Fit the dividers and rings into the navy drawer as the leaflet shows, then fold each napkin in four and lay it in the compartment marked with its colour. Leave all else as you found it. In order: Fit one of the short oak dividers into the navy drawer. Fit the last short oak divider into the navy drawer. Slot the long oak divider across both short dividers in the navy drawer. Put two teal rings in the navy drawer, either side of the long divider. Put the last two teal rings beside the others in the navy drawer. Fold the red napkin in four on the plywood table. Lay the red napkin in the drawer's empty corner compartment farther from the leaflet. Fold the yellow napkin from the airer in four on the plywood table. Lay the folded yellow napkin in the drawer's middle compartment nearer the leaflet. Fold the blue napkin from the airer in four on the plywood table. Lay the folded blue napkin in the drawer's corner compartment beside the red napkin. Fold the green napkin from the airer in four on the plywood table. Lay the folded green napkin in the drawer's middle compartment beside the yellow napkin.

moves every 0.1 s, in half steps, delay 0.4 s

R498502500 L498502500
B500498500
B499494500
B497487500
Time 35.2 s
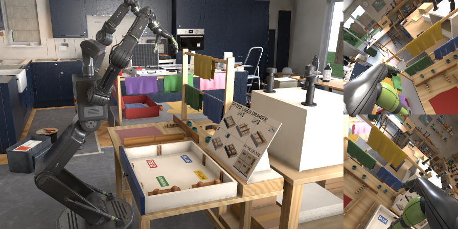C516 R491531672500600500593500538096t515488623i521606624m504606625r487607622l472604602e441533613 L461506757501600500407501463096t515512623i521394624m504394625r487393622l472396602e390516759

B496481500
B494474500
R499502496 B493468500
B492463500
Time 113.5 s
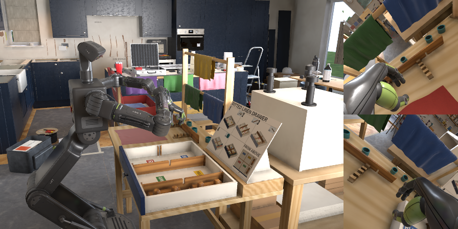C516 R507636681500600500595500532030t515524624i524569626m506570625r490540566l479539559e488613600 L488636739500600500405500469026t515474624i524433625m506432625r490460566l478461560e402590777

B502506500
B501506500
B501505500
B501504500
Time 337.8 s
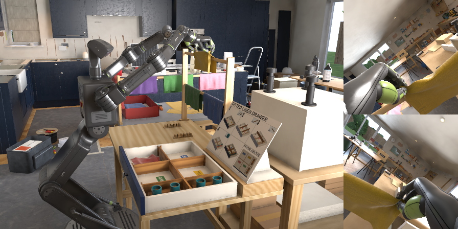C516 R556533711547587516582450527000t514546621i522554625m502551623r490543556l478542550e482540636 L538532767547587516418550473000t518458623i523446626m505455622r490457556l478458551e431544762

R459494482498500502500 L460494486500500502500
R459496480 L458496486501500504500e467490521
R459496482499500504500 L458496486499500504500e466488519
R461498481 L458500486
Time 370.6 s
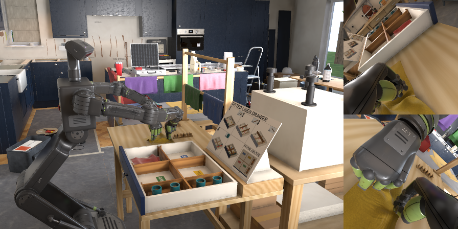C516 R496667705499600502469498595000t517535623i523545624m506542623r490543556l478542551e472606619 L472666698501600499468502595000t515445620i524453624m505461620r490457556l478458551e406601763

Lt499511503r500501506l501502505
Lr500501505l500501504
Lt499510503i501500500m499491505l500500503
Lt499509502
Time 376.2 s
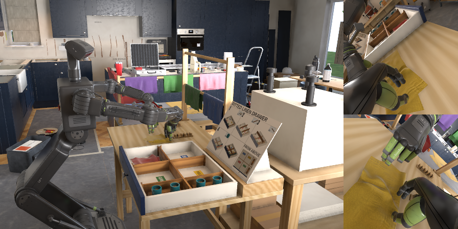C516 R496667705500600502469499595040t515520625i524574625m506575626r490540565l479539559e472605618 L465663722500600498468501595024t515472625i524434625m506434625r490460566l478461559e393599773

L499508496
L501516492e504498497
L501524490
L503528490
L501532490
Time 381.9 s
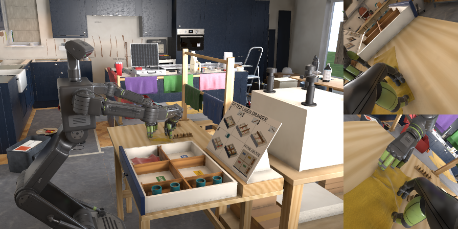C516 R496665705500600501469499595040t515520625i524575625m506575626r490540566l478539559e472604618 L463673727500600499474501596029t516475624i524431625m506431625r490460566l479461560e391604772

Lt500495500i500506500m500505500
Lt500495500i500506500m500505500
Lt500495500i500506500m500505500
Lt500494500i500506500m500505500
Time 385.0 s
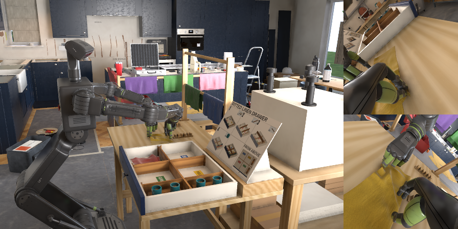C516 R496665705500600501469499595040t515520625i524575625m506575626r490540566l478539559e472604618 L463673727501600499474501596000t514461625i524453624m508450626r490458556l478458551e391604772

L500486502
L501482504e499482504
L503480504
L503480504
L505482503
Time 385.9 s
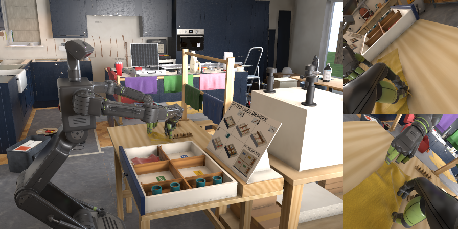C516 R496665705500600501469499595040t515520625i524575625m506575626r490540566l478539559e472604618 L464666729500600499474501597000t514461625i524453624m508450626r490458556l478458551e391601773

hold
hold
hold
hold
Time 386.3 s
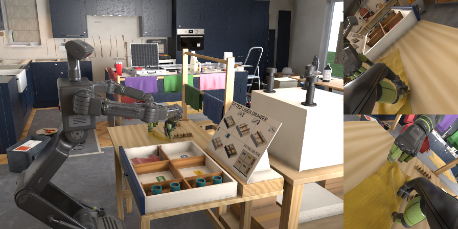C516 R496665705500600501469499595040t515520625i524575625m506575626r490540566l478539559e472604618 L465665729500600499474501597000t514461625i524453624m508450626r490458556l478458551e391600773

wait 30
L502502502500504500500
L509504505500508500500
L513506506500512500500
L515508508500514500500
L516510510500514500500
L513512508500512500500
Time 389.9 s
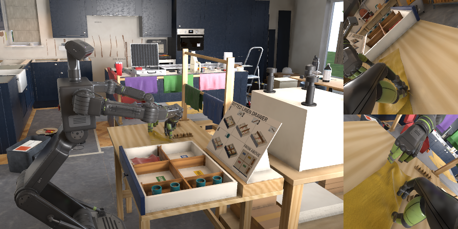C516 R496665705500600501469499595040t515520625i524575625m506575626r490540566l478539559e472604618 L466665730500600499477501597000t514461625i524453624m508450626r490458556l478458551e393601772

L509514507500510500500
L503518506502506500500
L501522504502504500500
L500520502500504500500
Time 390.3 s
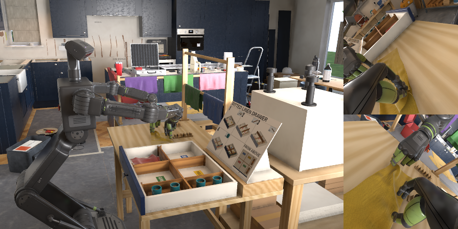C516 R496665705500600501469499595040t515520625i524575625m506575626r490540566l478539559e472604618 L469667732500600498487502599000t514461625i524453624m508450626r490458556l478458551e398603769

L500512502
hold
hold
hold
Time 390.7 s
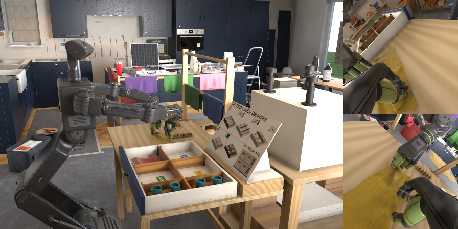C516 R496665705500600501469499595040t515520625i524575625m506575626r490540566l478539559e472604618 L470671733500600498490502600000t514461625i524453624m508450626r490458556l478458551e400605767

R499500508500502500500t500505500i500495500m501495500 L498502498
R501498518502506500500
R500496530502508500500t500505500i500495500m500494500 L496502499
R501494536500512500500t500505500i500495500m500494500 L494502499
R501492546500514500500t500501500i500499500m500499500 L494502499
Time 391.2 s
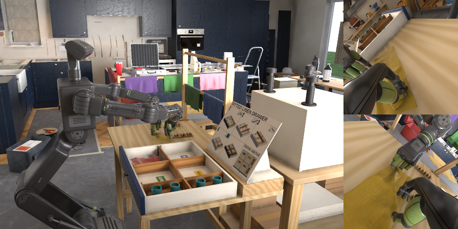C516 R496665706500600501469499595038t515520625i524574625m506574626r490540566l478539559e472604619 L470671733500600498491502600000t514461625i524453624m508450626r490458556l478458551e400605767

R501492552500516500500t500508498i499496499m500496498r500501499l500500499 L494502499
R498494555500514500500t500503499i499498500m500497499r500501500l501500500 L494502499
R493498553500514498500t501509498i499495499m500494499r500500498l501500499 L494504499
R485506551502510498500t501513496i499493498m500493498r500500497l501500497 L496504499
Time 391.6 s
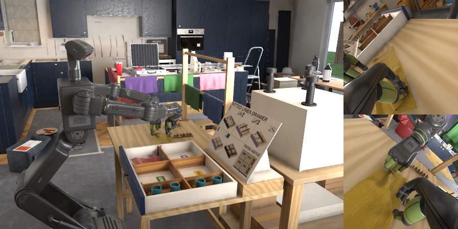C516 R497664714499600502477498597026t515526625i524567625m506567626r490540566l478539559e471603625 L469672733500600498491502600000t514461625i524453624m508450626r490458556l478458551e399605767

R480512547502508500500t500499500i500499500m500501500r500500501l500500501 L496506499
R476514546500506500500t499492502i501503501m500504501 L498506498
R478516544500504498500t499490503m500505502l500500502 L498508498
R482524531500504498500
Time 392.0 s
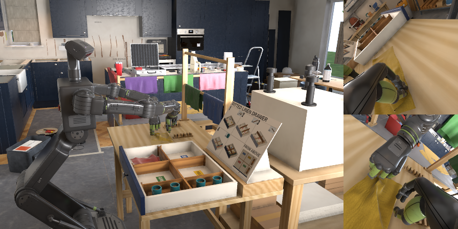C516 R496663726500600502487498599011t516536622i523562624m506561624r490540564l479539558e466603637 L468672733500600498491502600000t514461625i524453624m508450626r490458556l478458551e399605768

R488528516 L498510498
R495524505
R498514500
R498512500
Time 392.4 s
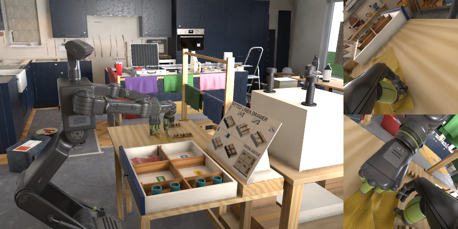C516 R491667735500600502490498600021t515529624i524565625m506565625r490540566l479539560e460605646 L468672733500600498490502600000t514461625i524453624m508450626r490458556l478458551e398606768

R498510498 L498512498
hold
R502502498
hold
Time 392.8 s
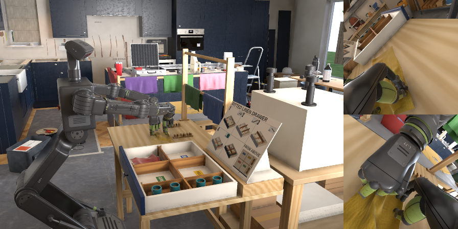C516 R491670735500600502491498600022t515528624i524565625m506565625r490540566l479539560e458607648 L468672733500600498490502600000t514461625i524453624m508450626r490458556l478458551e399606768

hold
R498506498
R498510498
R498512498
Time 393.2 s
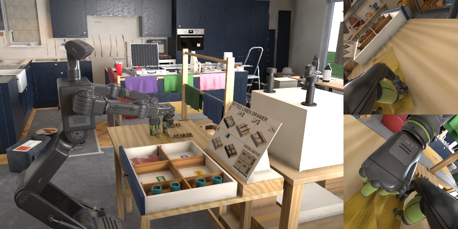C516 R491671735500600502491498600022t515528624i524565625m506565625r490540566l479539560e458607648 L468672733500600498490502600000t514461625i524453624m508450626r490458556l478458551e399606768

R498510498
hold
hold
R502502500
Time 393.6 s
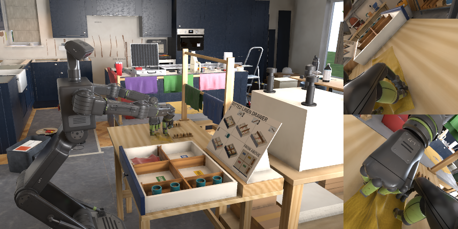C516 R490672735500600502491498600022t515528624i524565625m506565625r490540566l479539560e458608649 L468672733500600498490502600000t514461625i524453624m508450626r490458556l478458551e399606768

R506502499502500498500
R508502499501500494500m500501500
R510502499501500492500
R512502500501500492500
R512502500501500494500
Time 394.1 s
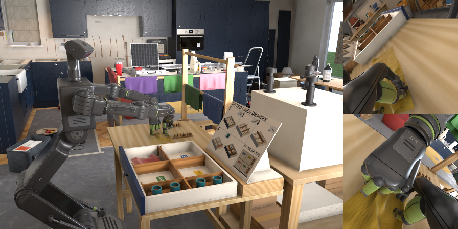C516 R491673735500600502491498600022t515528624i524565625m506565625r490540566l479539560e457609649 L468672733500600498490502600000t514461625i524453624m508450626r490458556l478458551e399606768

R512502500501500494500
R512502500501500492500
R512502500501500492500
R514502498501500492500
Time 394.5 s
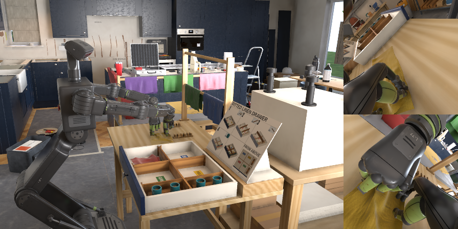C516 R493673736506600503491498600022t515528624i524565625m506566625r490540566l479539560e457608649 L468672733500600498490502600000t514461625i524453624m508450626r490458556l478458551e399606768

R512502498501500492500
R510502499
R506502499499500496500
R504502499499500496500
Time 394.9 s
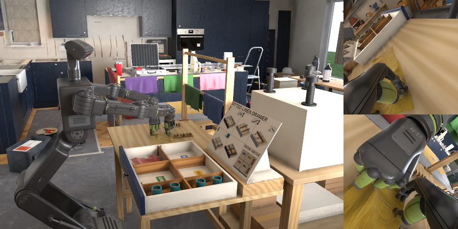C516 R496673736511599503490498600022t515528624i524565625m506566625r490540566l479539560e457608649 L468672733500600498490502600000t514461625i524453624m508450626r490458556l478458551e399606768

hold
R502502500
Ri500501501
hold
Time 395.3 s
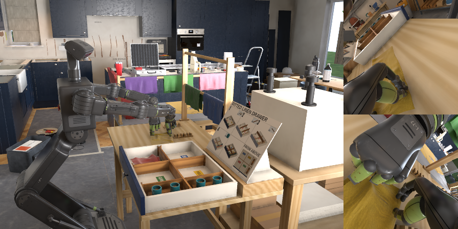C516 R498673736515599503490498600022t515528624i524565625m506566625r490540566l479539560e457608649 L468672733500600498490502600000t514461625i524453624m508450626r490458556l478458551e399606768

hold
R500502498i500502500 L496510499
L496506499t503480492i498505498m497508496r500500501
L498502498t502496497i501492501m499495498r500501504l500501501
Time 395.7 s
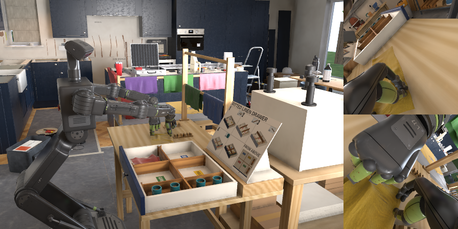C516 R498673736516599503490498600022t515528624i524564625m506566625r490540566l479539560e457608650 L468672733500600498490502600000t514461625i524453624m508450626r490458556l478458551e399606768

L498500500t501513499i502477502m499481500r501502508l500501505
Ri500502501 L498498500t502518500i501476502m499484500l501502507
L498496502t501520501i500480499m499482501
L499496504t500510500i499490498m499491500r500500502l501501504
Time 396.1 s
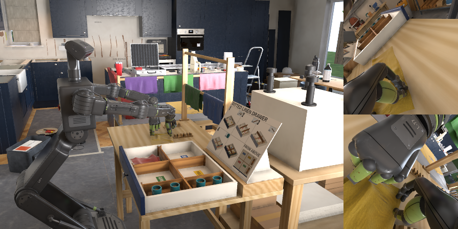C516 R498673736516599503490498600022t515528624i524565625m506566625r490540566l479539560e457608649 L468672733500600498491502600000t513461624i524450625m507447625r490458559l478459552e398606768

R498500498e504490499 L499498506t500503500i499496499m500495500r500500502
R498496498 L499500506e500490502
R500490498i500501500 L499498506
R498486498i500499499 L499494506
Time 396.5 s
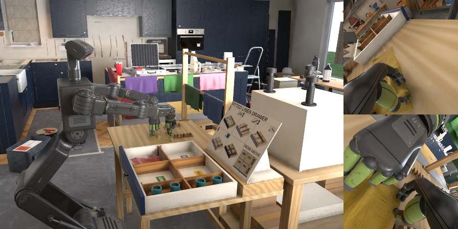C516 R498673736516599503490498600022t515528624i524566626m506566625r490540566l479539560e457608649 L468672734500600498491502600037t515480625i524428626m506427625r491460564l479461559e398605768

R496480499 L497494505
R496478499 L498490502
R493476497 L500484498
R490476497 L499482496
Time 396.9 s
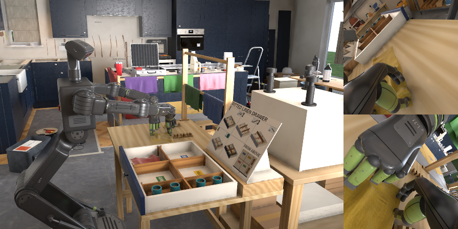C516 R498671736516599503490498600023t515528624i524566626m506566625r490540566l479539560e459606648 L468671736500600498491502600039t515480625i524426625m506426625r491460566l479461560e398604769

R493484497 L497488496
L498496498
R498500498
hold
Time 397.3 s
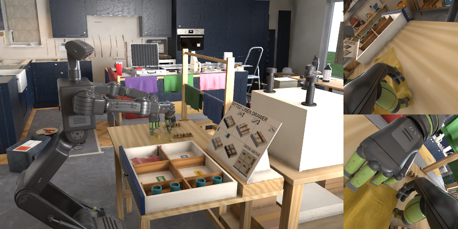C516 R497666736516599503490498600022t515528624i524565625m506566625r490540566l479539560e462602645 L468668736500600498491502600039t515480625i524426625m506426625r491460566l479461560e398603769

hold
hold
hold
L499500496
hold
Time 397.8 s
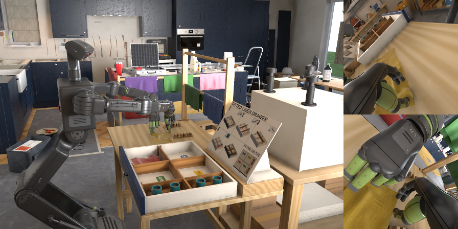C516 R497665736516599503490498600022t515528624i524565625m506566625r490540566l479539560e462602645 L468667736500600498491502600039t515480625i524426625m506426625r491460566l479461560e397602769

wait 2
R498498488501500504500t500492500i500508500m500508500 L502498486
R499494478499500510500 L504494471
R503490465500500514500m500506500 L508490458
R500490460498500516500 L509488452
R501494453498500516500 L510490446
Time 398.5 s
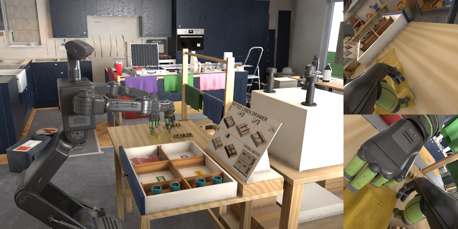C516 R497665736515599503490498600023t515528624i524566625m506566625r490540566l479539560e462602644 L468667736500600498491502600039t515480625i524426625m506426625r491460566l479461560e398602769

R501498451500500512500 L512494444
R505508447499500508500 L514502443e527498480
R504514445 L512510444e523498480
R505516447 L511512450
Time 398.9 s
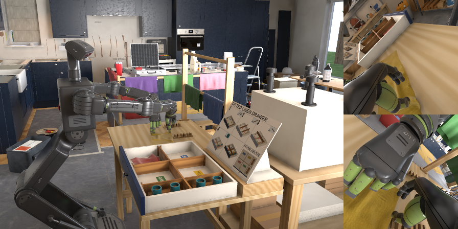C516 R497663729505600502491498600038t515521624i524573625m507573625r490540566l479539560e466601637 L470665727500600498491501600039t515480625i524426625m506426625r491460566l479461560e401602767

R503516453 L510512456
R501512465 L507508465
R501508478 L505506477
R501504490 L503504490
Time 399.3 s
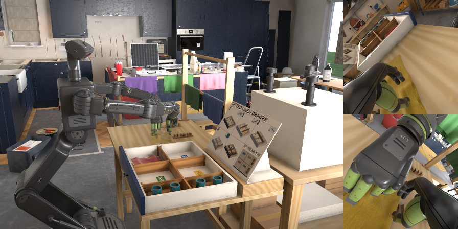C516 R498665718500600502491498600038t515520624i524573625m507573625r490540566l479539560e471602626 L473666715500600499491501600039t515480625i524426625m506426625r491460566l479461560e406602763

R499502496
hold
hold
hold
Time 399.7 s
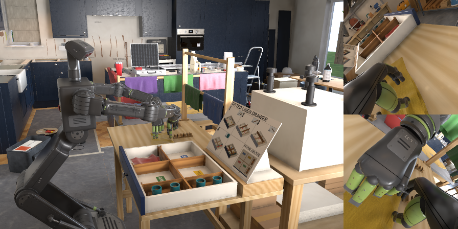C516 R498667711500600502491498600038t515520624i524573625m507573625r490540566l479539560e472603620 L475667709500600499491501600039t515480625i524426625m506426625r491460566l479461560e408603761

R498508500 L496508499
R498516500 L496516501500502500500
R500524500500502500500 L496524501
R500526500 L496524501500502500500
R500526498502502500500 L496524501
R500522498 L496522501500502500500
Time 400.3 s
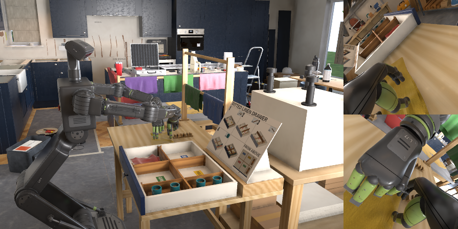C516 R498668711500600502491498600038t515520624i524573625m507573625r490540566l479539560e472604621 L475668709500600498491502600039t515480625i524426625m506426625r491460566l479461560e408604760

R500514498500502498500
hold
hold
R500512498t500505500i500496500m500495500 L498516500t500493500i500505500m500505500
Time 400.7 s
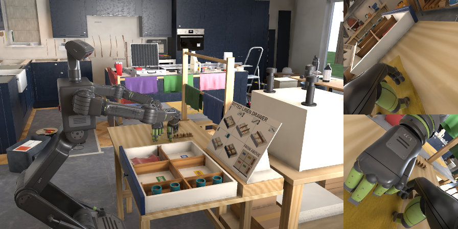C516 R499673711500600503492497600038t515520624i524573625m507573625r490540566l479539560e471607621 L474673709500600498492502600039t515480625i524426625m506426625r491460566l479461560e408607760

R498514498 L496518501
R498514498i500496500m500495500 Li500505500m500505500
Rt500501500i500496500m500495500 Lt500499500i500506500m500505500
Rt500499500i500496500m500495500 Lm500505500
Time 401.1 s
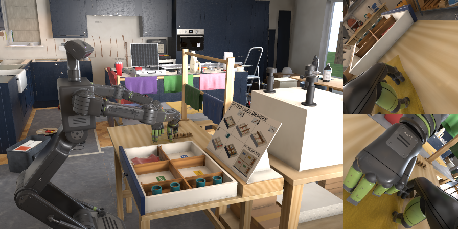C516 R499673711501600502493498600038t515520624i524573625m507573625r490540566l479539560e471607622 L474673709500600499492501600039t515480625i524427625m506427625r491460566l479461560e408607759

Ri500496500m500495500 Li500506500m500505500
Ri500496500m500495500 Li500506500m500505500
Ri500496500m500495500 Li500506500m500505500
Ri500496500m500495500 L496518503i500507500m500505500
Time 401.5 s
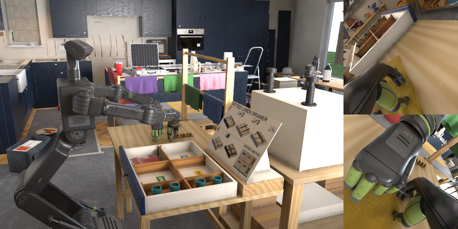C516 R499673711501600502493499600030t515521624i524568625m506566625r490540566l479539560e471607622 L474673709500600499492501600031t514479625i524432626m506433625r491460566l479461560e408607760

R498512498i500495500m500495500 Li500507500m500506500
Ri500495500m500495500 L496516503i500507499m500506499
R500510498i500495500m500495500 Li500501499m500506499
Ri500495500m500495500 L496514503m500505500
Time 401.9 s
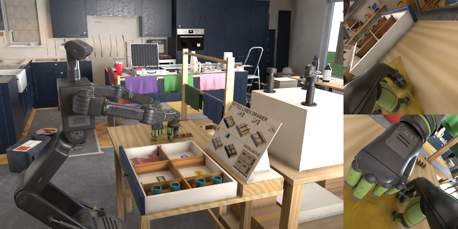C516 R499673711501600502493498600026t515521624i524563625m506560625r490540566l479539560e471607622 L474673709500600498492502600026t514480625i524438626m506440626r491460566l479461560e408607759

R498508498i500494500m500495500 L496512503m500504500
R498506498i500494500m500494500 Lm500504500
Ri500494500m500495500 L496510503m500504500
R499506496i500494499 Lt501496499m500502500
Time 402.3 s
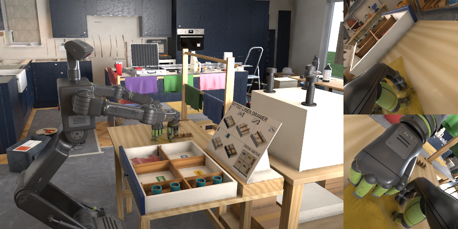C516 R499673712501600502493498600020t515521624i524558626m507554626r490540566l479539560e471607622 L474673709500600498492502600019t514479625i524444625m506446625r491460566l479461560e408607760

Rt500507500i499497499m499498499 Lt501487498i499503499m500502499r500500499l500500499
Rt501516498i498494498m499494497r500500498l500500498 Lt502480496i498507498m499505497r500500497l500500497
Rt501523495i497491497m499491495r500500497 Lt502477494i498509497m499507496
Rt501523494i498492497m499491495l501500497 Li499508498m499508496r499500497l501500497
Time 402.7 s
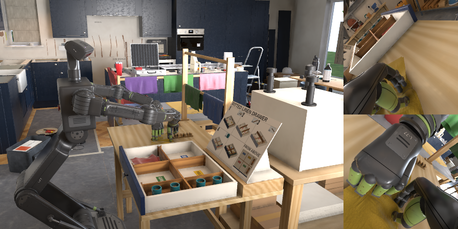C516 R499673712500600502493498600014t515520624i524551626m507548626r490540566l479539560e471607622 L474673709500600499493501600016t514478625i524442625m506451625r491460566l479461560e408607760

Ri498492497r500500497 Lt502485495r499500497l501499497
Rm498493496r500500497l501500498 Lt502485495i499506498m499508496
Rt502519494l500500498 Lt502484495i499506498m500509496r500500497l500500498
Rt501520494r499500497l500500498 Lr500499497l500500498
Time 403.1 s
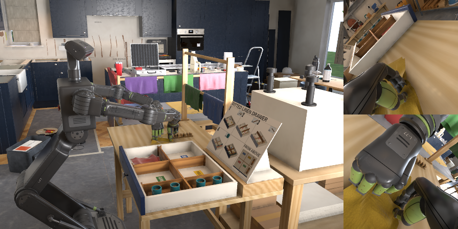C516 R499673711500600502493498600000t516530624i523545624m507544624r490540564l479539557e471607622 L474673709500600498493502600001t515466623i523448624m506452624r490460563l479461557e408607760

Rl500500498 Li499507498m500509496l500500498
Rr500500497l500501498 L496508501t502482494i498508497r500499498l500499498
Rr500501497l500501498 Lr500499498
Rl500501498 Lm497510495l500499499
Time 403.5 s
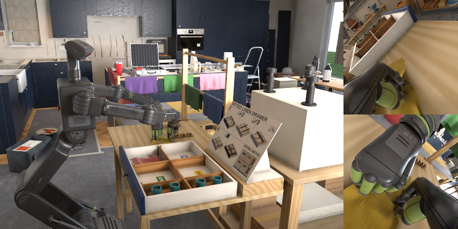C516 R499673711501600502493498600000t516530624i524545624m507545625r491540561l479539555e471607622 L474673709500600498493502600000t515466623i523449624m507453624r490460560l479460554e408607760

Lt502481494r500499499l500499499
R498504498r500501499l500501499 L496508501r500499499
R498502498 L496506501
Rr500502499
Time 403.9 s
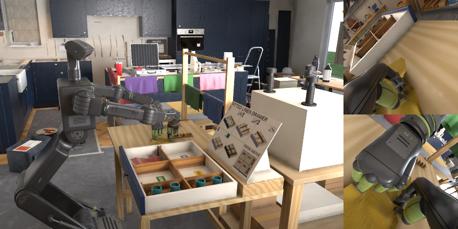C516 R499673711500600502493498600000t516531624i524545624m507545625r490541558l479540552e471607622 L474673709500600498493502600000t515466623i523450624m508453625r490458557l478459552e408607760

R500500498 L496504501i499508497e498492502
R500498498 L496500501
R498496500 L496498501
R498492500 L498496500t502480493
R500490498 L498492500
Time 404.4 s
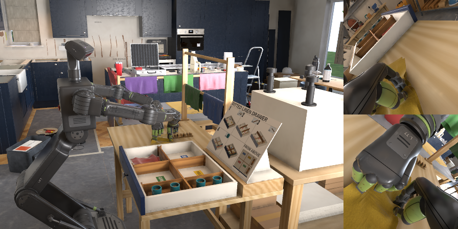C516 R499673711500600502493498600000t516531624i524545624m507545625r490542556l478542551e471607621 L474673709500600498493502600000t515466624i523450624m508453625r490457556l478458551e408606760

R500488498 L498488498
R498486500 L498484498
R498482500 L500482498
R500478498 L500478500
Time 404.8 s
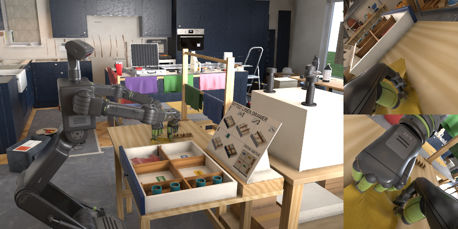C516 R499671711500600502493498600000t516531624i524545624m507545625r490543556l478542551e471606621 L474671710500600498493502600000t516467624i524450624m508453625r490457556l478458551e408605760

R500474498 L500476500
R498472498 L498474498
R498472500e503478495 L498472498
R498474500e504478499 L498472500
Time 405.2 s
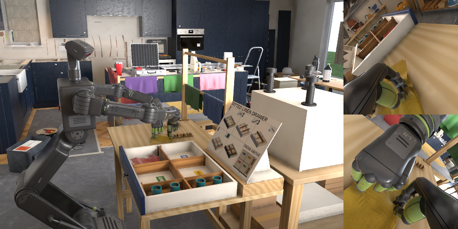C516 R499668711500600502493498600000t516531624i524545624m507545625r490543556l478542551e472604620 L474668709500600498493502600000t516466624i524450624m508453625r490457556l478458551e408603761

R498474498 L498476500
R498480498 L498482498
R500486498 L500486498
R500492500 L500492498
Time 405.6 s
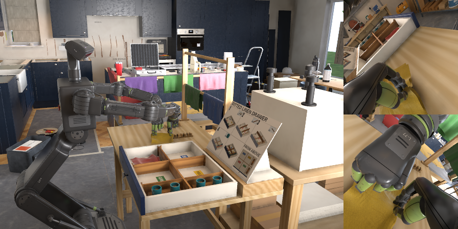C516 R499662711501600502493498600000t516531624i524545624m507545625r490543556l478542551e473600619 L474662710500600498493501600000t516466624i524450624m508453625r490457556l478458551e408600762

hold
hold
R498502498
hold
